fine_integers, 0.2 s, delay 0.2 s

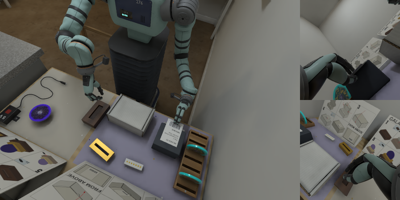R 504 31 149, -26 30 -92, 96 5 -26, 6, tips 13 30 105, 18 49 105, 3 48 105. L 449 380 74, 88 -3 -47, -47 2 -88, 12, tips 13 -27 105, 18 -51 106, 4 -52 106. Base. Camera 792 312 704, -54 -11 -84, -36 93 10
50362,3099,14937,-19208,-19456,-353,555,1301,3048,10456,1765,4895,10517,328,4833,10540,44882,37988,7354,-15353,15929,-9580,1164,1275,-2707,10470,1762,-5086,10566,375,-5176,10555,0,0,0

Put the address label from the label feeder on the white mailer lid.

50333,3105,14962,-19208,-19461,-350,1,1304,3411,10468,1766,4297,10531,326,4443,10559,45734,37967,7372,-15357,15937,-9569,185,1280,-3477,10378,1767,-4897,10589,375,-4925,10566,-1,7,2
